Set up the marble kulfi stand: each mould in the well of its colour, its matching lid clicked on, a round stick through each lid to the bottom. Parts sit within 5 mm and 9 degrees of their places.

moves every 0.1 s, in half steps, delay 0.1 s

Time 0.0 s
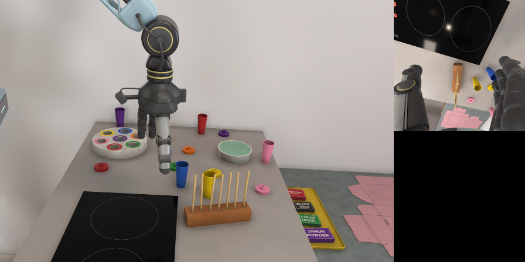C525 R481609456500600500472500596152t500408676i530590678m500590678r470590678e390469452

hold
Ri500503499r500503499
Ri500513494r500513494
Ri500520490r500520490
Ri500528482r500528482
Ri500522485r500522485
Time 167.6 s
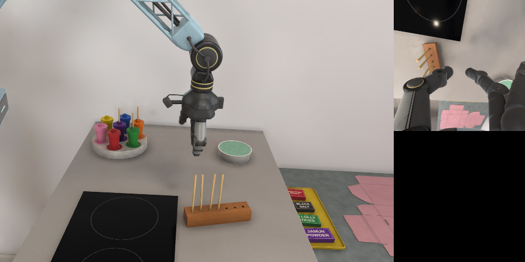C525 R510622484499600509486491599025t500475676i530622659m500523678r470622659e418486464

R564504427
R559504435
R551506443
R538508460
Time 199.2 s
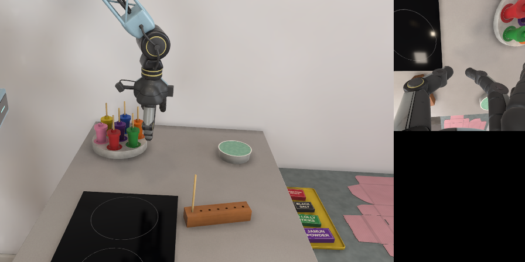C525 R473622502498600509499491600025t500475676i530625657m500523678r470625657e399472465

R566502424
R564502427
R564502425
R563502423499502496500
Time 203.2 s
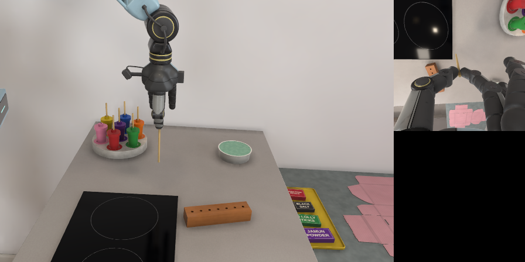C525 R474606499501600509499491600001t500487676i530596676m500511678r470600674e387466465

R430478575
R430478575503500501500
R430478577r500497501
R430478577
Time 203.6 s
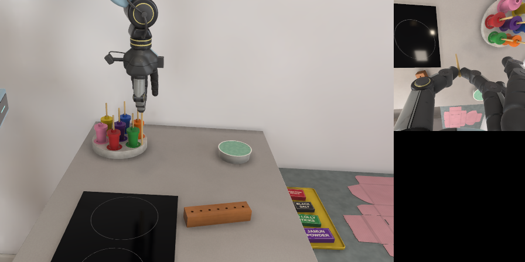C525 R459601516501600509499491600001t500487676i530595676m500511678r470596676e376462471

R430478577
R430478577
R430478575
R430478577503498501500
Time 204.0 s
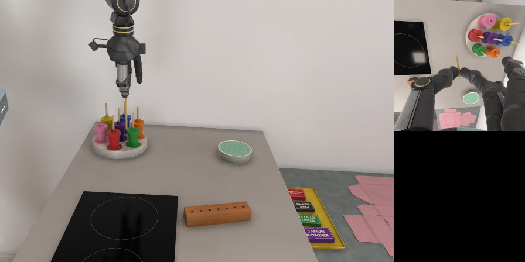C525 R443596533501600509499491600001t500487676i530595676m500511678r470594676e365459476

R430480577
R430482577503500501500
R430486577
R432504575
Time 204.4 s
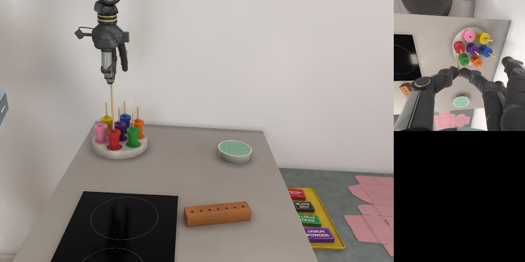C525 R428593550501599510499490599001t500487676i530595676m500511678r470594676e358457479

R436528569
R453552551
R474562530
R488554514
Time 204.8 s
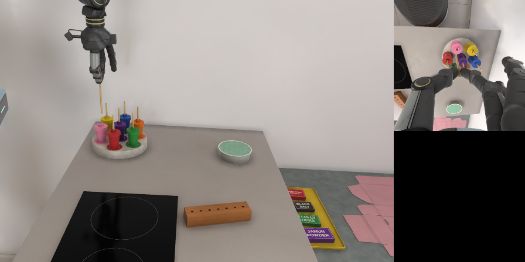C525 R417602561500600510499490600001t500487676i530595676m500511678r470594676e365459483

R496536506
R499518498502500499500
hold
hold
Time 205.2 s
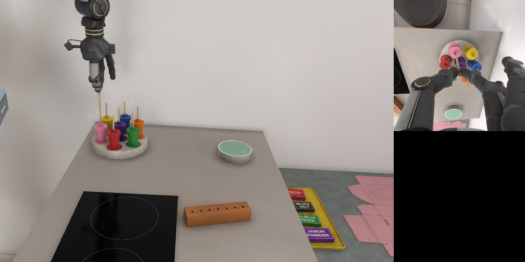C525 R417607562500599511499489599001t500487676i530595676m500511678r470594676e368460485

hold
R501506502498500501500
R501512502
R501516502498500501500
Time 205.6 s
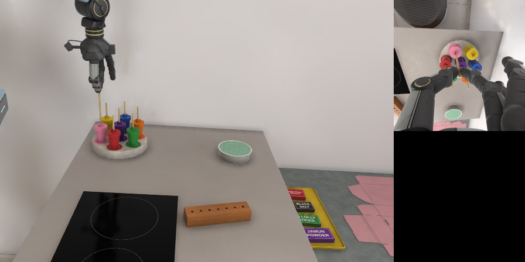C525 R417609562500599510499490599001t500487676i530595676m500511678r470594676e370461485

R499518498
R497530499
R500548500
R500564500
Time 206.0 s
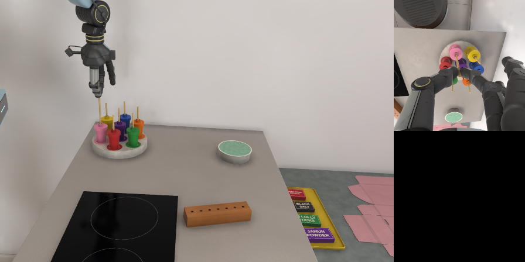C525 R417616562500600510499490600001t500487676i530595676m500511678r470594676e376463488

R499570498
R497564499
R500554500
R500540500
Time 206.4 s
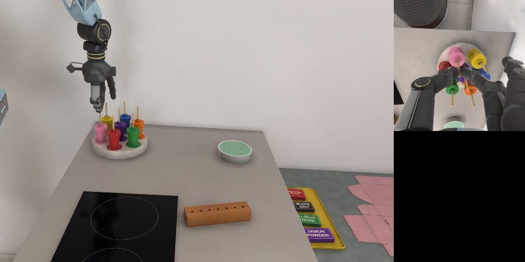C525 R417630562500600510499490600001t500487676i530595676m500511678r470594676e386468495

R499524498
R499510498
hold
hold
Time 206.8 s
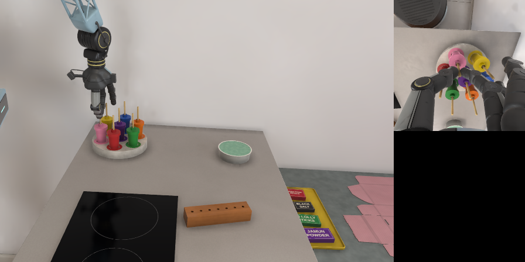C525 R417633562500600510499490600001t500487676i530595676m500511678r470594676e388469497

Rt500506498m500491497
R500498500t500502499m500497499
Rt500499500m500501500
R500498500
Rt500499500
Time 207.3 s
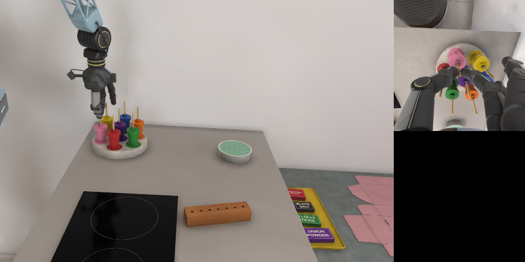C525 R417633562500600510499490600004t500485676i530595676m500513678r470594676e388469496

Rt500499500m500501500
R499496498t500497500m500503500
R500490500t500492499i500510495m500507499r500510495
R500476500t500490500i500517491m500509500r500519489
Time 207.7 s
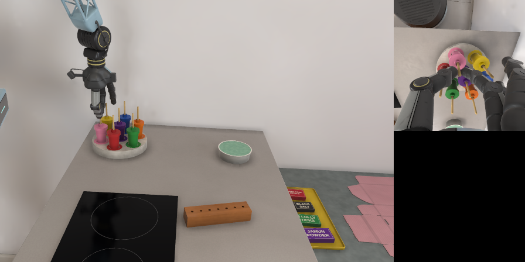C525 R417632562500600510499490600009t500483676i530596676m500515678r470596676e387469496

R500462500t500489500i500519489m500511500r500520489
R500448500t500490500i500516489m500510500r500519487
R498436501i500511491m500507500r500512491
R489426504i500510492r500509493
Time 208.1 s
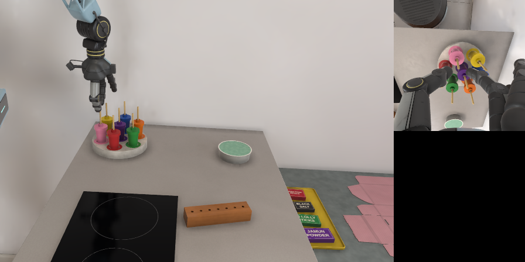C525 R417621562500600510499490600032t500471676i530617663m500527678r470619662e379464490

R475424506i500507494
R449440512
R430460518i500501499r500501499
R419480522i500504497
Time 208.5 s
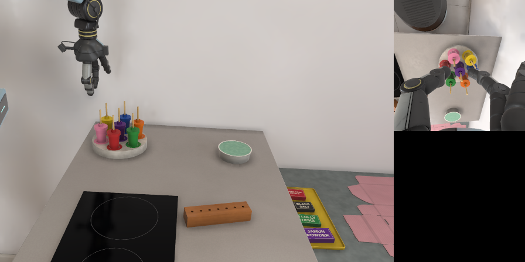C525 R407608565500600510499490600035t500470676i530621660m500528678r470624657e364459486

R413490524
R413496522i500502498
R414498521
R422500519
